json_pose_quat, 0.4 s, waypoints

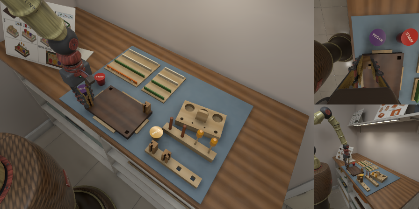R 370 239 70, 0 0 -100, 91 41 0, 23. Base. Camera 358 -326 695, 32 52 -79, 87 -49 3
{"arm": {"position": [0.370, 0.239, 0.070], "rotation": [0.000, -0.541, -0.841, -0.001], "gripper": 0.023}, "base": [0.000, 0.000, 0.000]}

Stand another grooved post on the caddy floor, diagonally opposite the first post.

{"arm": {"position": [0.369, 0.240, 0.069], "gripper": 0.035}}
